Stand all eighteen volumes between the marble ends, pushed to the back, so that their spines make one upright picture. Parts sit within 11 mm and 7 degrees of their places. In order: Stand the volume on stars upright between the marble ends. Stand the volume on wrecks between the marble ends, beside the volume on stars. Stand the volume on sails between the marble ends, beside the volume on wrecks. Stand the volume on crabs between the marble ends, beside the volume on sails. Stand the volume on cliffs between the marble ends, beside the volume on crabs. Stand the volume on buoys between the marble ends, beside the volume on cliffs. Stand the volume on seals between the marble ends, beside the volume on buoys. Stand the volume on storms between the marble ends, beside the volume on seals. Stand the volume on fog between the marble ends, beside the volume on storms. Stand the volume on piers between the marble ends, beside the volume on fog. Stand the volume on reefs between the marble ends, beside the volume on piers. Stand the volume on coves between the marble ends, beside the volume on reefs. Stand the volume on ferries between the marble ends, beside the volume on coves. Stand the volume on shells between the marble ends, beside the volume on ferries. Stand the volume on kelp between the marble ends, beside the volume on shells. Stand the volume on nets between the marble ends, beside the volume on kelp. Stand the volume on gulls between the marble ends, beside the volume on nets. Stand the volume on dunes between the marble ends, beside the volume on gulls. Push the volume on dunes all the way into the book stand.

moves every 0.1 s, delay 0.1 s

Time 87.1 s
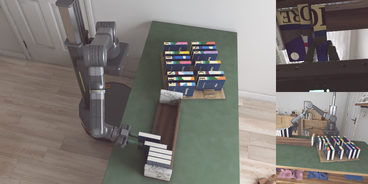C553 R505788396596518477524500597024e450699462

R507506491500501498500
R510504492
R512501495
R514500496500501500500
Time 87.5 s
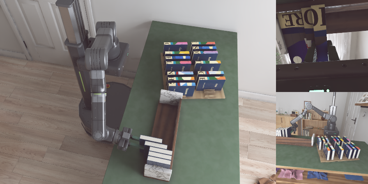C553 R508790392596516477524500597024e451703461

R514501496
R512502496
R508501497
R504500498
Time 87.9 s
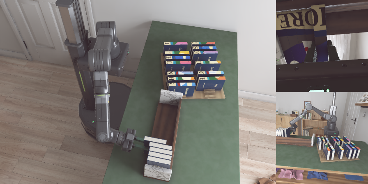C553 R513791391596516477523500597024e454705460

hold
hold
R502500499500502501510
R502500499500502501509
hold
